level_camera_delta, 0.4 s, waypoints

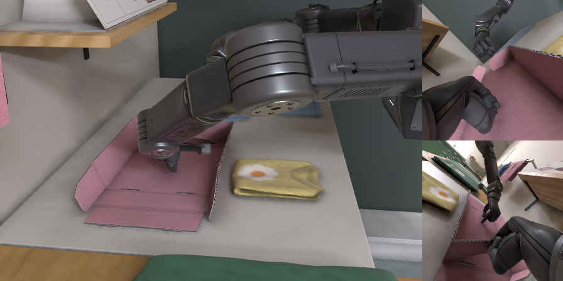R -21 363 1064, -16 95 -28, -48 -32 -82, 0, tips 18 37 68, 14 42 105, 5 36 62, -8 34 56, -19 32 50. L -83 416 907, -2 94 33, 3 33 -94, 0, tips 18 -37 67, 17 -39 104, 5 -36 62, -8 -34 56, -19 -32 51. Base. Camera 429, 0 37 93, 100 1 0

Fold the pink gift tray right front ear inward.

R511508455500500500500t499501500i500499500m500500500r500500500l500501500 L501507499499500500500t500500500i501512495m500500501l499500500 B501500500
